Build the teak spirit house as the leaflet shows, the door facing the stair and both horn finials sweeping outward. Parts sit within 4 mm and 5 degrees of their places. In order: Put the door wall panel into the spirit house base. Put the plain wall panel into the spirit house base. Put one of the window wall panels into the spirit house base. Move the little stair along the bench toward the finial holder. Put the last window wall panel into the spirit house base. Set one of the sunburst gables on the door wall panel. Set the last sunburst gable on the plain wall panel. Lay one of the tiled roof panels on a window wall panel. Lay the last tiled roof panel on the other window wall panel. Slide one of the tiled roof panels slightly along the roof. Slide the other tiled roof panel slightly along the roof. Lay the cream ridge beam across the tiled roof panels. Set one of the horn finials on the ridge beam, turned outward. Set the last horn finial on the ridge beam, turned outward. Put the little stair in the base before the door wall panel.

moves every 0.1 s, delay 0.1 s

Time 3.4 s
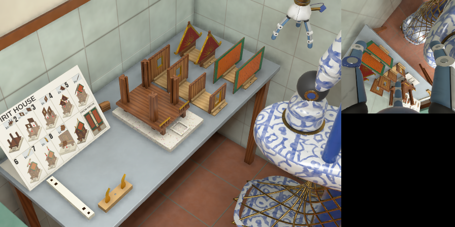C545 R622766623501600500462500408142t500418647i571541647m429541647e652688549

hold
R500497500
R500490500e500491500
R500482500e500482500
R500476500e500477500
R500474500e501478500
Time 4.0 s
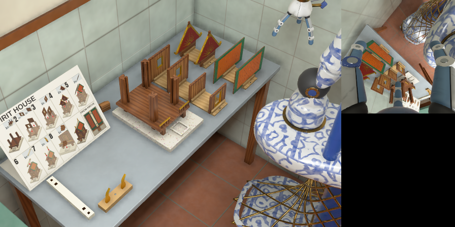C545 R622759623501600500462500408142t500418647i571541647m429541647e652682549

R500475500e500478500
R500481500e499478500
R500489500e498481501
R500496500
hold
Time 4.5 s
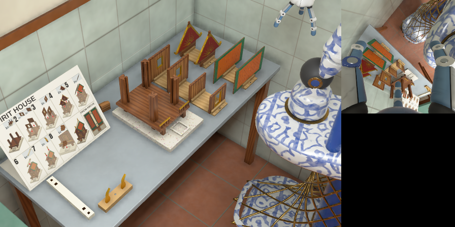C545 R623751623501600500461500408142t500418647i571541647m429541647e652672550

hold
hold
hold
R493495501500503500500t500505500i495497500m505497500
R484491502500508500500t500511500i491495500m509495500
R468492502500516500500t500512500i490494500m510494500
